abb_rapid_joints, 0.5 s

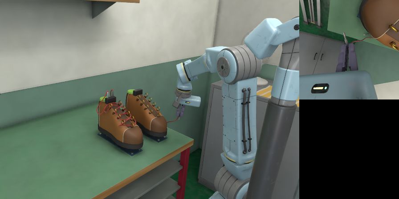R joints -70 8 -95 116 -9 68 6, 408 -119 120, 12 -3 -99, 81 58 7, 5. Torso joints 340. Base. Camera -193 708 563, 64 -68 -36, -71 -70 5
MoveAbsJ [-69.9,7.5,-95.4,116.2,-8.6,68.1,5.7], vmax, fine, tool0;
g_MoveTo 4.5;
Set_torso [340.5];
Set_base [0.0,0.0,0.0];

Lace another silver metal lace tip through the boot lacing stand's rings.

MoveAbsJ [-78.9,25.4,-114.4,121.4,20.8,49.7,22.4], vmax, fine, tool0;
g_MoveTo 0.0;
Set_base [0.0,-0.1,0.0];
